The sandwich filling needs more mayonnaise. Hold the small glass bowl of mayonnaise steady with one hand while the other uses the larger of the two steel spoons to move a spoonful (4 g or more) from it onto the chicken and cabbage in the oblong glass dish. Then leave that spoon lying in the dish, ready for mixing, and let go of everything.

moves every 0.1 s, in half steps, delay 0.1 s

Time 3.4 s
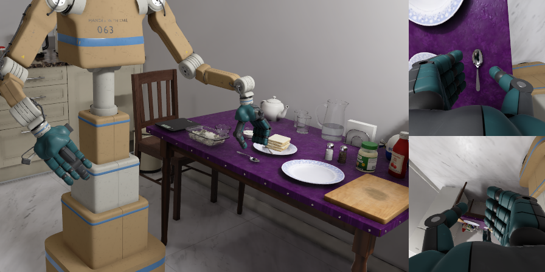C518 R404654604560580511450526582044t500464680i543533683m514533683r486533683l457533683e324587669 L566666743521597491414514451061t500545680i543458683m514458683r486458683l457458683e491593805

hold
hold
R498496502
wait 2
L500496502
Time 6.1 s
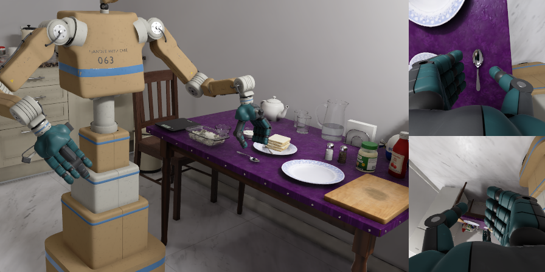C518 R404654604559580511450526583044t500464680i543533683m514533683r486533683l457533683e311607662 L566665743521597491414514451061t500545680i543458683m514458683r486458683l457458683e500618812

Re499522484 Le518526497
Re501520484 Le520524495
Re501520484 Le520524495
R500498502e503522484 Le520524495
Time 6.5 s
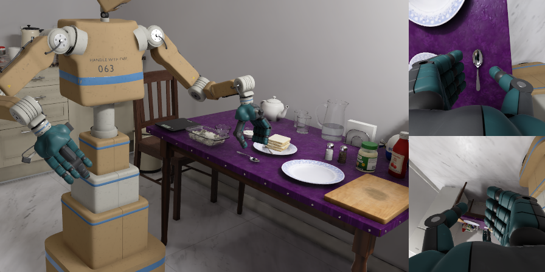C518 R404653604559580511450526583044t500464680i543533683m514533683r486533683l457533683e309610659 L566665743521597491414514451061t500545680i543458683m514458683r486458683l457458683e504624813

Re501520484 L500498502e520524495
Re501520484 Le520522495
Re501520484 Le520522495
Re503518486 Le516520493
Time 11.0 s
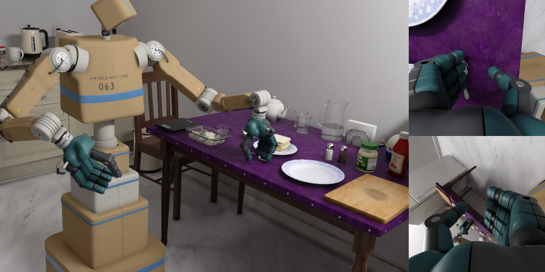C518 R429659609574566511436564543044t500464680i543533683m514533683r486533683l457533683e319634657 L572680740503600502413504451053t500541680i543462683m514462683r486462683l457462683e513634796

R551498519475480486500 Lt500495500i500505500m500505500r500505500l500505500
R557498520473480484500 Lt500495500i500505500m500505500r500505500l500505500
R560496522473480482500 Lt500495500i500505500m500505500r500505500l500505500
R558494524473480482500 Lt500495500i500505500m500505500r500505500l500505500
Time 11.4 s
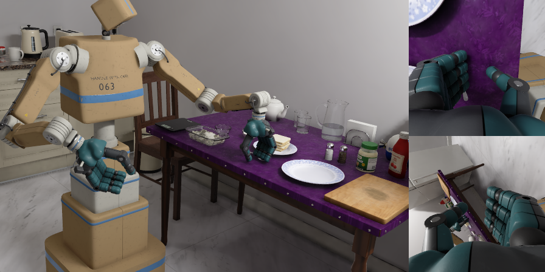C518 R441659613579560511439577521044t500464680i543533683m514533683r486533683l457533683e326640659 L572681739503600500413502451042t500536680i543468683m514468683r486468683l457468683e513634797

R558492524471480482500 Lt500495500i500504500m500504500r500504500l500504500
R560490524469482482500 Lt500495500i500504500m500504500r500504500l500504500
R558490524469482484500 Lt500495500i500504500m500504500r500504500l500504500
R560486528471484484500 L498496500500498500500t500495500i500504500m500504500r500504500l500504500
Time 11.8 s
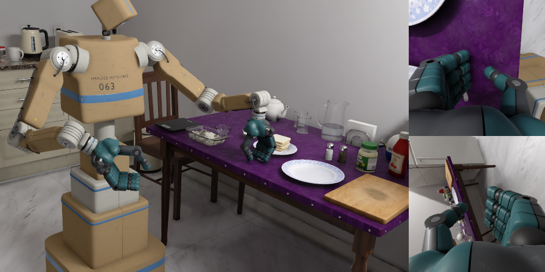C518 R454658618585551511449586494044t500464680i543533683m514533683r486533683l457533683e336647663 L572681740502600499413502451032t500531680i543473683m514473683r486473683l457473683e513634798

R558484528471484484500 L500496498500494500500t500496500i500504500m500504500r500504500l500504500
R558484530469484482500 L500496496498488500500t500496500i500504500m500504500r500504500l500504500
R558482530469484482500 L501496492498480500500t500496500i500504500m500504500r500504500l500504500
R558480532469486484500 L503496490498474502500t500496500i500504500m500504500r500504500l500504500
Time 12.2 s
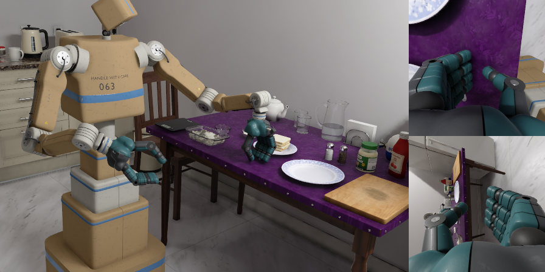C518 R468655624590543511463587468044t500464680i543533683m514533683r486533683l457533683e347653668 L572681739502600499416501445023t500527680i543477683m514477683r486477683l457477683e513634797

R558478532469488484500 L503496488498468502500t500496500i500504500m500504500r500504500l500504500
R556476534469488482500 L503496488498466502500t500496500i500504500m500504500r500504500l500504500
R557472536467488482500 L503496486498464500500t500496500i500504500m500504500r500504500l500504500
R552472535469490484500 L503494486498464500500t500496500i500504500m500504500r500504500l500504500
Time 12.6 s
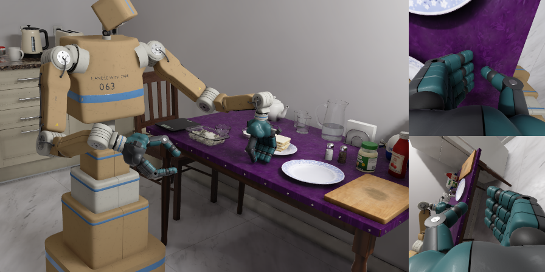C518 R482651631593534512478580444044t500464680i543533683m514533683r486533683l457533683e358657674 L574681736501600498432499427015t500523680i543482683m514482683r486482683l457482683e514632794

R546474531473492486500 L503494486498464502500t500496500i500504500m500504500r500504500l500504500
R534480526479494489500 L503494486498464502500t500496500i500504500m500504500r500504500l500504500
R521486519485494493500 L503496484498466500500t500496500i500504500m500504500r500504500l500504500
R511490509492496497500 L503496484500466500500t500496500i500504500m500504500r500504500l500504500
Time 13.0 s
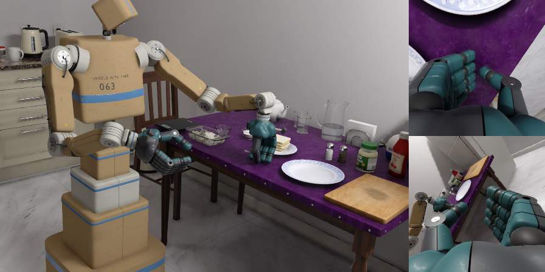C518 R491646638596527511489570429044t500464680i543533683m514533683r486533683l457533683e367659680 L575681733500600497454497411007t500519680i543487683m514487683r486487683l457487683e514631791

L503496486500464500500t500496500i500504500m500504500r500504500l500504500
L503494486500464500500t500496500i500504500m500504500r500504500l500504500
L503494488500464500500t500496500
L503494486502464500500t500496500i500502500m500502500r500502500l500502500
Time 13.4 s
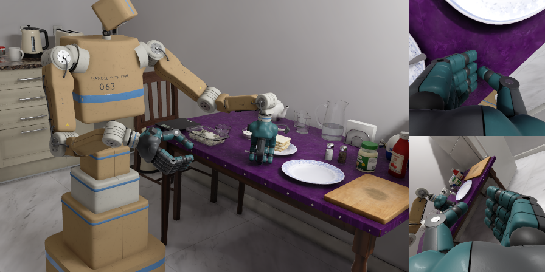C518 R493646638596527512490568427044t500464680i543533683m514533683r486533683l457533683e369658681 L576681730500600497479497402000t500515680i543491683m514491683r486491683l457491683e515630787

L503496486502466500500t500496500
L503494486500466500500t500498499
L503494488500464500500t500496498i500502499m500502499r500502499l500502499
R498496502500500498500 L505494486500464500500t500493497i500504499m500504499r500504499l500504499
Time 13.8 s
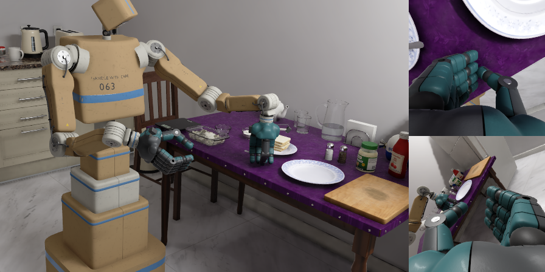C518 R493646638596527512490568427044t500464680i543533683m514533683r486533683l457533683e369659681 L578681727500600497506497400000t500512680i543492683m514492683r486492683l457492683e515628783

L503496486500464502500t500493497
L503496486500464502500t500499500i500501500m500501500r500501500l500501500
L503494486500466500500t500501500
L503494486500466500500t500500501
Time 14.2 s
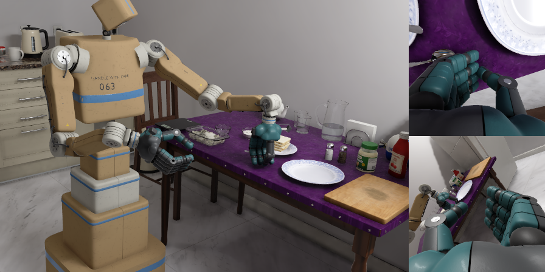C518 R493646638596526512491568427044t500464680i543533683m514533683r486533683l457533683e369659681 L580681723499600498533498406000t500511679i543494683m514494683r486494683l457494683e516625778

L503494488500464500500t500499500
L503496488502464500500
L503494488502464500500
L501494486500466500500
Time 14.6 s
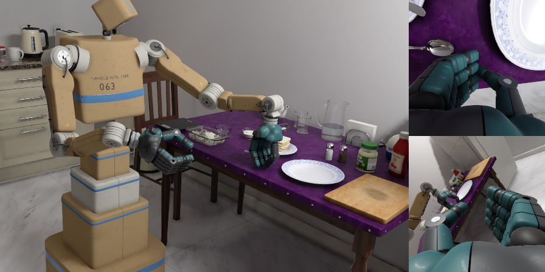C518 R493646638596526512491568427044t500464680i543533683m514533683r486533683l457533683e369659681 L581681720499600498557499418000t500512680i543494683m514494683r486494683l457494683e516622774

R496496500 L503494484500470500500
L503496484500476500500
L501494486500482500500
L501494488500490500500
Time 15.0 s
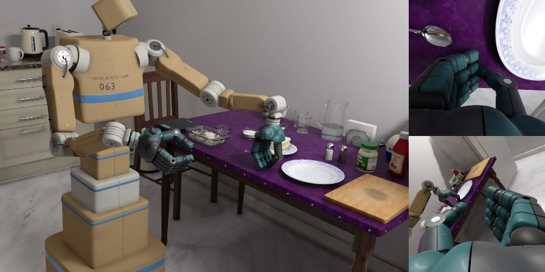C518 R493646638596526512491568427044t500464680i543533683m514533683r486533683l457533683e369659681 L583681716498600498573500431000t500512680i543494683m514494683r486494683l457494683e517618769

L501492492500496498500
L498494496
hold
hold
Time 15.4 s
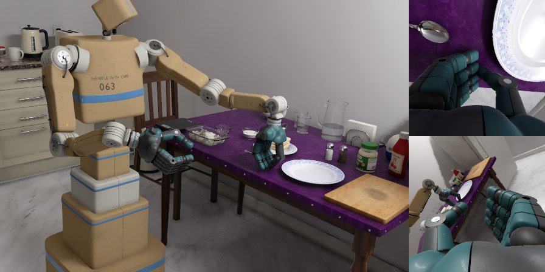C518 R493646638596526512491568427044t500464680i543533683m514533683r486533683l457533683e369659681 L584681714499600498575500434000t500512680i543494683m514494683r486494683l457494683e517615766

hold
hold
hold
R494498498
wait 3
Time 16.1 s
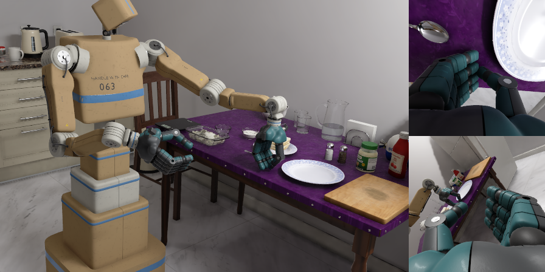C518 R492646638596526512491568427044t500464680i543533683m514533683r486533683l457533683e368659681 L584681714499600498575499434000t500512680i543494683m514494683r486494683l457494683e517615766

L494488502500502500500t500501499i500498500m500498500r500498500l500498500
L494482504500508500500t500513501i500485501m500485501r500485501l500485501
L492474505500516498500t500527501i500471501m500478501r500478501l500471501
L491472509502522498500t500527501i500467500m500474500r500474500l500467500
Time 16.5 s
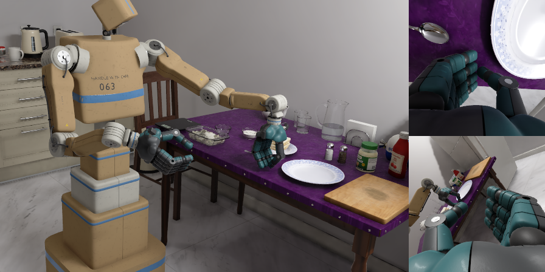C518 R492646638596526512491568427044t500464680i543533683m514533683r486533683l457533683e368659681 L584679715499600498572499431004t500516680i543487684m514487684r486487684l457487684e517615766

L491470511502528498500t500525500
L493472513502532498500t500517499m500485499r500485499
L491480517502534498500
L491486519502536498500i500496500m500496500r500496500l500496500
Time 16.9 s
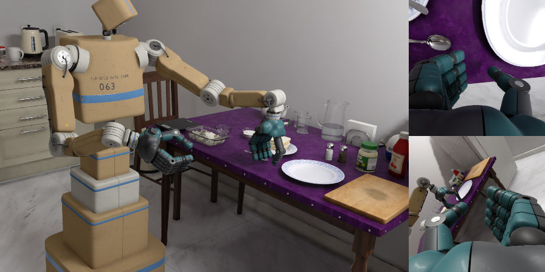C518 R492646638596526512491568427044t500464680i543533683m514533683r486533683l457533683e368659681 L583674717501600500555499417055t500542681i543460684m514460684r486460684l457460684e517617769

L491488519502538498500
L491488519502536498500
L491488519502536498500
L491490519502536498500
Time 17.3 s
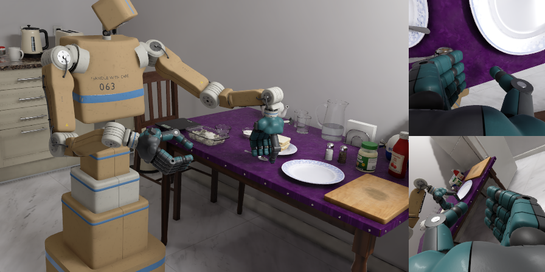C518 R492646638596526512491568427044t500464680i543533683m514533683r486533683l457533683e368659681 L582672721503600501530500405062t500545680i543458684m514458684r486458684l457458684e517620773

L493488516502538498500
L491490519502538498500
L491490519502536498500
L491492521502536498500
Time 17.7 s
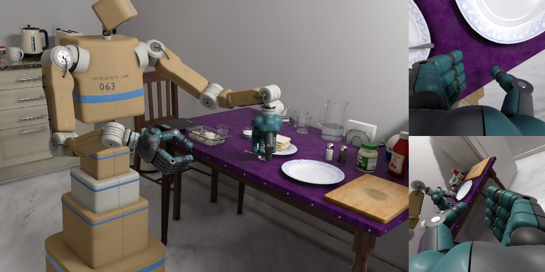C518 R492646638596526512491568427044t500464680i543533683m514533683r486533683l457533683e368659681 L580670724505600501502501400062t500546680i543458684m514458684r486458684l457458684e517623778

L493492520502536498500
L493494520502536498500
L491496521502536498500
L491496521502536498500
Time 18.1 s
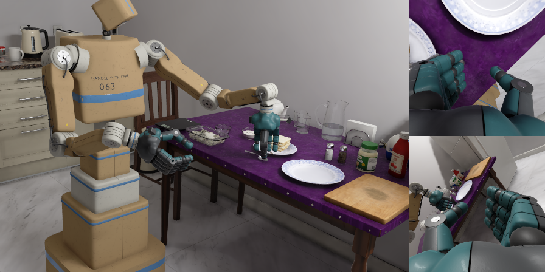C518 R492646638596526512491568427044t500464680i543533683m514533683r486533683l457533683e368659681 L580670729508600500474502403062t500546680i543458684m514458684r486458684l457458684e517626783

L491496521502536498500
L493496520502536498500
L493496520502536498500
L493494520502536498500
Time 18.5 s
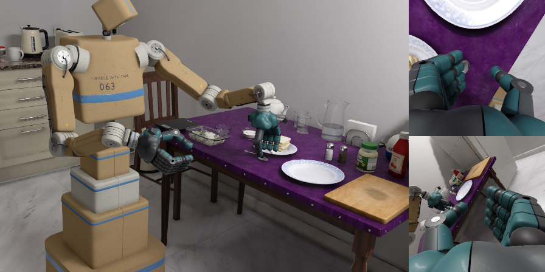C518 R492646638596526512491568427044t500464680i543533683m514533683r486533683l457533683e368659681 L579670733510600500449505414062t500546680i543458684m514458684r486458684l457458684e516628789

L491494521502536498500
L491496521502536498500
L493496520502538498500
L493496520502536498500
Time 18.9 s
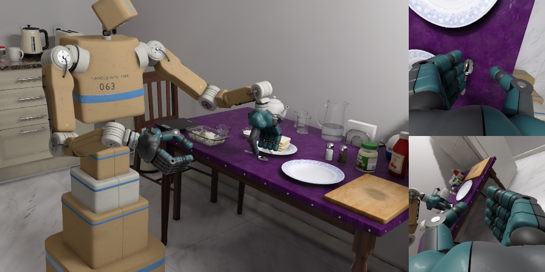C518 R492646638596526512491568427044t500464680i543533683m514533683r486533683l457533683e368659681 L577670737511599498427507432062t500546680i543458684m514458684r486458684l457458684e516629795

L493496520502536498500
L491496521502536498500
L493494520502536498500
L493496518502536498500
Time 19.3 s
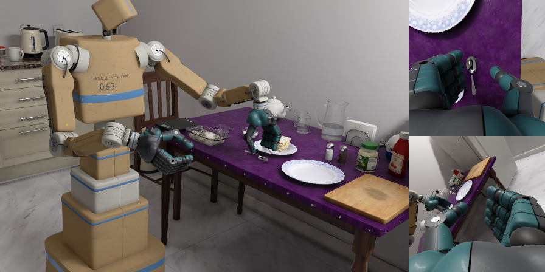C518 R492646638596526512491568427044t500464680i543533683m514533683r486533683l457533683e368659681 L576670742512599496411510455062t500546680i543458684m514458684r486458684l457458684e516630802

L493496518502532498500
L493494516500526498500
L495496512500518498500
L496496506500512500500
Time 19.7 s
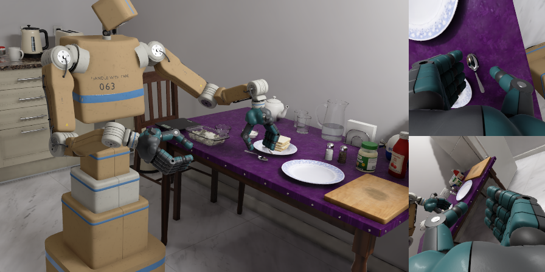C518 R492646638596526512491568427044t500464680i543533683m514533683r486533683l457533683e368659681 L576670745513599494404511476062t500546680i543458684m514458684r486458684l457458684e515630808

L496496504502506500500
hold
hold
L498496500
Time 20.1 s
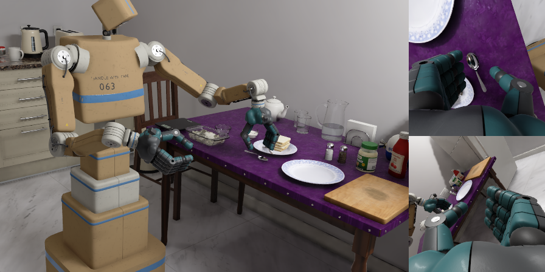C518 R492646638596526512491568427044t500464680i543533683m514533683r486533683l457533683e368659681 L575670746513599494403512480062t500546680i543458684m514458684r486458684l457458684e515630809

hold
L494500498500500502500
L490506495502500506500
L483514491505500510500
L479520489507502512500
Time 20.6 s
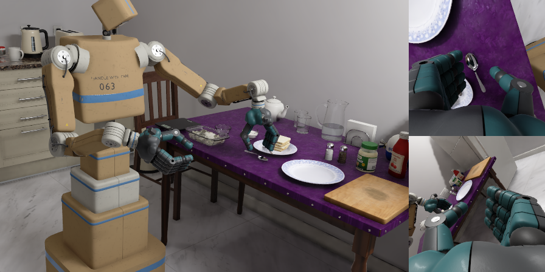C518 R492646638596526512491568427044t500464680i543533683m514533683r486533683l457533683e368659681 L575671745511599495402510480062t500546680i543458684m514458684r486458684l457458684e515630808

L481522489507502512500
L485520493505500510500
L490518497
L494514500
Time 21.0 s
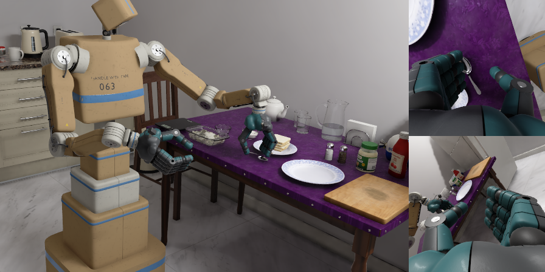C518 R492646638596526512491568427044t500464680i543533683m514533683r486533683l457533683e368659681 L572676743502600499402502481062t500546680i543458684m514458684r486458684l457458684e514632801

L496512500500500500500
L498508498
L498506500
L498502502
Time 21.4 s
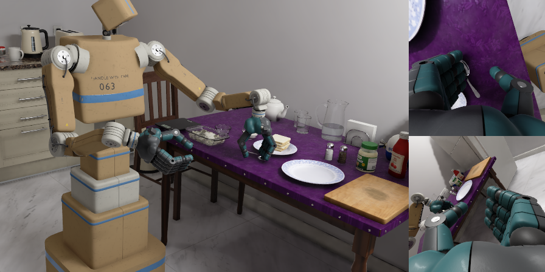C518 R492646638596526512491568427044t500464680i543533683m514533683r486533683l457533683e368659681 L571680743501600500402501481062t500546680i543458684m514458684r486458684l457458684e513633800

hold
hold
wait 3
L496494500
hold
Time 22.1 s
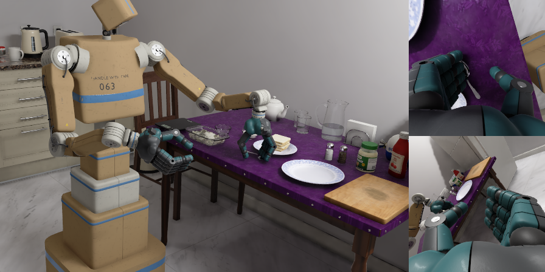C518 R492646638596526512491568427044t500464680i543533683m514533683r486533683l457533683e368659681 L571681743502600500402502481062t500546680i543458684m514458684r486458684l457458684e513634801

L496494500
hold
L496496500
hold
L496498500
L498502500
L498506500
